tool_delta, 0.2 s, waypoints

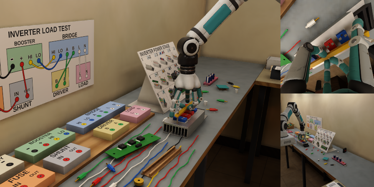R 210 445 1227, 7 100 -3, 88 -8 -46, 12, tips 0 -15 133, 98 -32 141, 8 11 133, -8 11 133, -89 -29 145. Base. Camera 523, 1 30 95, 100 -5 0

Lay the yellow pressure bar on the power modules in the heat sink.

R500500505500500500488t500509494i502499499m501492496r499491496l500500500 B500500500
